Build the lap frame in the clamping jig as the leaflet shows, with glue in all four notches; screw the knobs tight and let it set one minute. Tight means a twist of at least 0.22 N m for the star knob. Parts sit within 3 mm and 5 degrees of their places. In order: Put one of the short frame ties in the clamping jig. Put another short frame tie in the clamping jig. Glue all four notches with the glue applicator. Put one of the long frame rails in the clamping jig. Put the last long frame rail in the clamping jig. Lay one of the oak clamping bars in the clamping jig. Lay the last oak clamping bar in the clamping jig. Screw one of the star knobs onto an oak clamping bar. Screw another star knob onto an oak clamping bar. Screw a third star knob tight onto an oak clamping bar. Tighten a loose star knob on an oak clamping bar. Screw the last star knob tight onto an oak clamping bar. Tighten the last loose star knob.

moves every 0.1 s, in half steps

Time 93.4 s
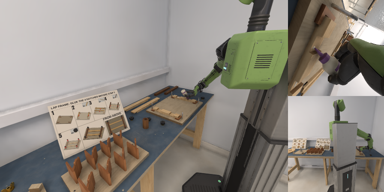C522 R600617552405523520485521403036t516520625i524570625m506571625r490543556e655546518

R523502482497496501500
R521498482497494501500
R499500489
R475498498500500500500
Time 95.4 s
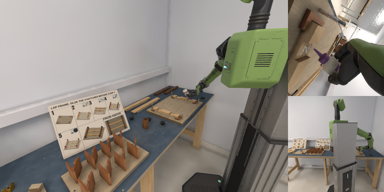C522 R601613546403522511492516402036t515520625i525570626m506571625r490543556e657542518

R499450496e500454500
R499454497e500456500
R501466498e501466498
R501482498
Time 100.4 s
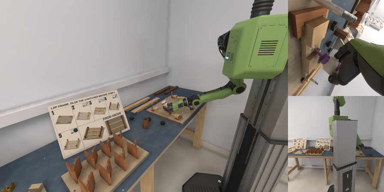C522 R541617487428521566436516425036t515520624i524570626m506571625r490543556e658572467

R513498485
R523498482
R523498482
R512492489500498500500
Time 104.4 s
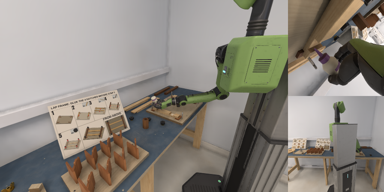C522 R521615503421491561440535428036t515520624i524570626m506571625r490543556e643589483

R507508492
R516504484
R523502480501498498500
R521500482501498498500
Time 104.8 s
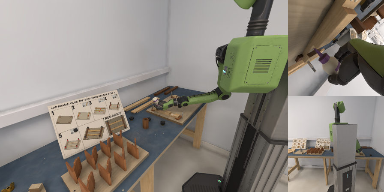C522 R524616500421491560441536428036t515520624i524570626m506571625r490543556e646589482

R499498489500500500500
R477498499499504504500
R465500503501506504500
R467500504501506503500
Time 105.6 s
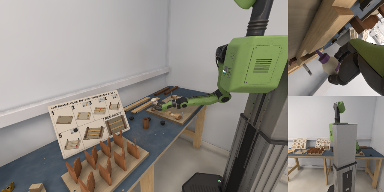C522 R521616497422490562439535429036t515520624i524570626m506571625r490543556e643592477

R514492490500498500500
R505486497
R500488500500498500500
R500496500500500500500
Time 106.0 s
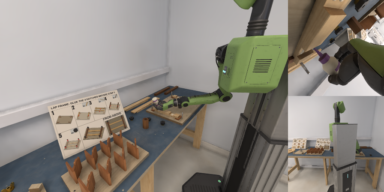C522 R523614496422490561440535428036t515520624i524570626m506571625r490543556e646591477

hold
hold
R499474504511496499500
R496450511524492497500
R501444530535490489500
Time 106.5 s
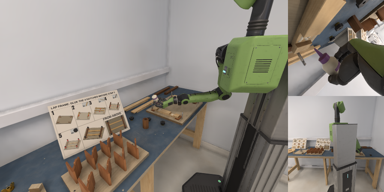C522 R522607498419485557443544431036t515520624i524570626m506571625r490543556e646589481

R507456549543492478500
R514470566546496469500
R521482576546500463500
R527492583545506460500
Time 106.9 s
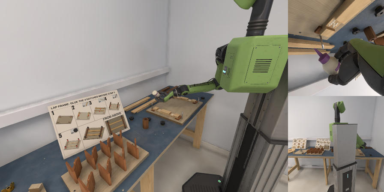C522 R526601512414488550460577450036t515520624i524570626m506571625r490543556e647575502

R534496589544512458500
R539498591542516457500
R547500593541518459500
R556504592541518459500
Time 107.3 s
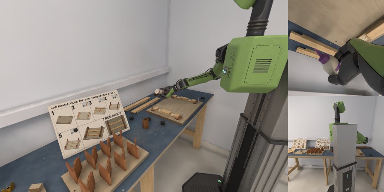C522 R536602532418498557484597480036t515520624i524570626m506571625r490543556e646559517

R564506593539520458500
R572510593539524458500
R581512592538526456500
R590514591536524455500
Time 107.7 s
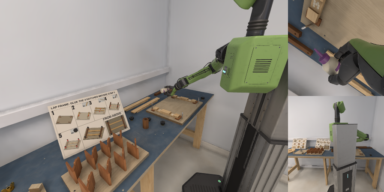C522 R552604551428506570515599507036t515520624i524570626m506571625r490543556e644548523

R597516589533524456500
R602518586532524456500
R605520583530524455500
R608518580525522456500
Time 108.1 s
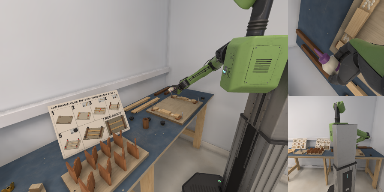C522 R571607568441509580544587522036t514520624i524570626m506571625r490543556e645542526

R610518574523520457500
R613514571521520456500
R617512568518520458500
R619510567516520459500
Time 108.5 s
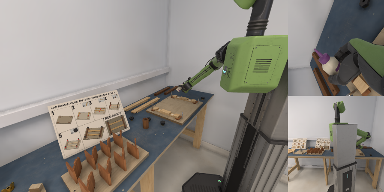C522 R598610585458513590574561526036t514520624i524570626m506571625r490543556e647541525

R620506563514520458500
R620504557511520459500
R622500551511520461500
R624496545510522463500
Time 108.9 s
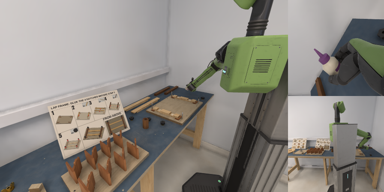C522 R624610597475515596592535518036t514520624i523570626m506571625r490543556e651542524

R625494541508522465500
R627494538505522466500
R628494534502522467500
R627502529496522469500
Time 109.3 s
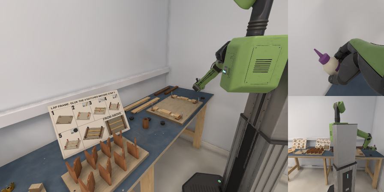C522 R652609605494517598599510504036t514520624i523570626m506571625r490543556e654545521

R622514526490520473500
R603534519481514481500
R578548513476508490500
R546552507477502499500
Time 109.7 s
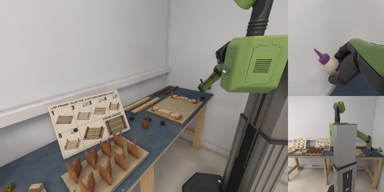C522 R673617609505530595600498495036t514520624i523570626m506571625r490543556e655552517

R523546501482500503500
R507528498489500503500
R500510500
R498502499t503518496i500492497m500492498
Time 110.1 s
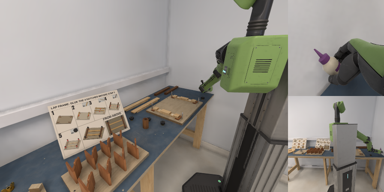C522 R674622609505536593600499495036t514520624i524570626m506571625r490543556e654556515

hold
hold
hold
hold
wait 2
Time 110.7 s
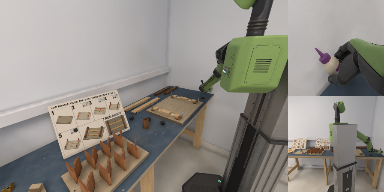C522 R674622609505536593600499495036t515520624i524570625m506571625r490543556e654557515

R501502498496494501500
R503506499493486502500
R503508497491484503500
R503510497492488504500
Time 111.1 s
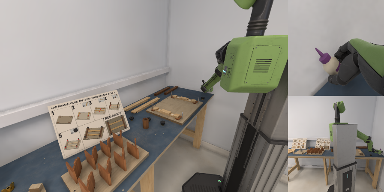C522 R674624609497540592600500503036t515520624i524570625m506571625r490543556e657554515

R501514498495498503500
R498518499497506501500
R496518499497510501500
R499514497500510500500
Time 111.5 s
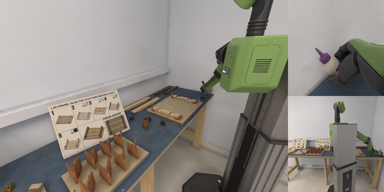C522 R674628608499543590600502500036t515520624i524570625m506571625r490543556e655557514

R499508497500508500500
R499506497500506500500
R498504499500504500500
hold
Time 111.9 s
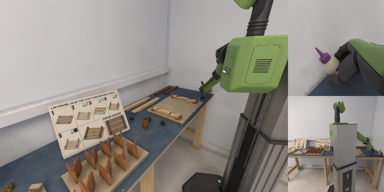C522 R674628608503543590600502496036t515520624i525570625m506571625r490543556e652560513

R500500500
hold
Rt501513498i499494499m499493498
Rt500504500i500498500m500498500
Rt500499500i500501500m500501500
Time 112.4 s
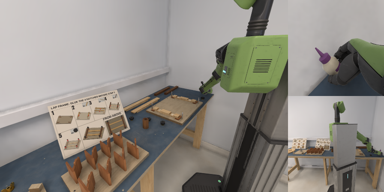C522 R674628608503543590600502496037t515519625i525571625m506572626r490543556e652560513

Rt500498500i500502500m500502500
R500498500t500497500i500503500m500503500
Rt500497500i500504500m500504500
R500496500t500490500i500512500m500512500r500498504
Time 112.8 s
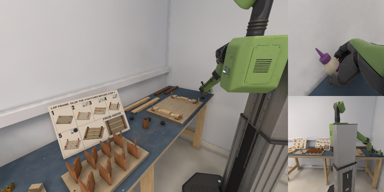C522 R674628608502542591600502496046t515515625i525575625m506576626r490543556e652560513

R501496498500500500500t500492500r500497506
Ri499508500r500498506
R500498500500500500500r500500506
hold
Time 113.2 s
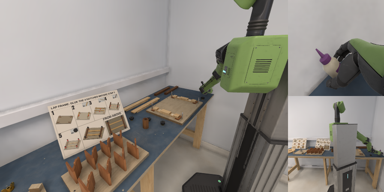C522 R674628608502542591600502497062t515508625i524585625m506585626r490540564e652560514

R498496499502502501500t500501500i500499501r500500503
R497484495509506499500t500506499i500497500m500497499r500500501
R497468491518512497500t500503500i500498500m500497500r500500501
R492452485528522499500t500505500i500497500m500496500r500500499
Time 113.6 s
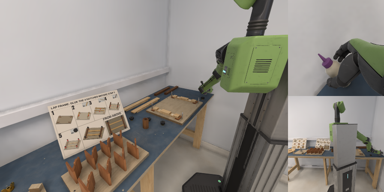C522 R674623607509534594600501490056t515512624i524583625m506583625r490540566e653559514

R485442480537528502500t500499500i500501500m500499500r500500501
R478442478544528508500i500501500m500501500
R471450478546528515500i500501500m500501500r500500501
R465462484545526523500
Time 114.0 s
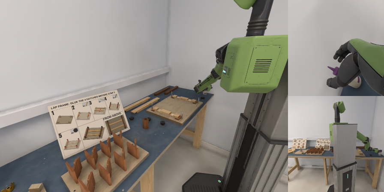C522 R670611603528506596595515472057t515511624i524583625m506583625r490540567e650558516

R458470493544522532500
R453478501543516535500
R448482506542512537500
R444484509541512541500
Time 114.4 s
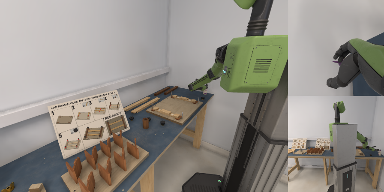C522 R660606603540485590583548471057t515511624i524583626m506583625r490540567e642560518

R444488509539510542500
R444492511537508542500
R442494510536508544500
R442496508536508544500
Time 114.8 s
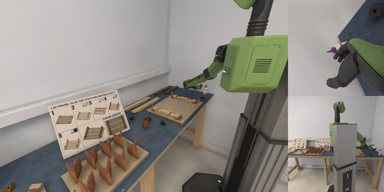C522 R650604605551476582564574482057t515511624i524583626m506583625r490540567e635560519

R441500506536508545500
R441502506534510545500
R442504504534510545500
R440504503533510547500
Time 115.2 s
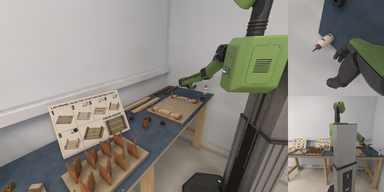C522 R638604606565475571536593501057t515511624i524583626m506583625r490540567e628560521

R440504503533510547500
R442502504531512546500
R444502505529514545500
R443500506529516545500
